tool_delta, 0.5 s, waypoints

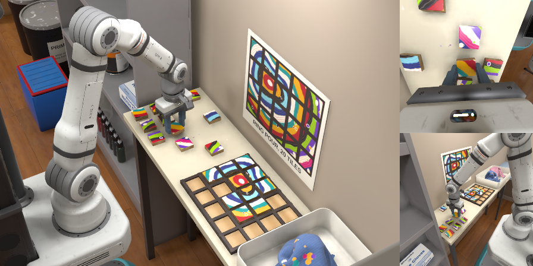R -83 1226 1368, 0 100 0, -78 0 -62, 43. Camera 2057, 0 68 74, 100 0 0

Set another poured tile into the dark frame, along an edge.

R574491466500500472492
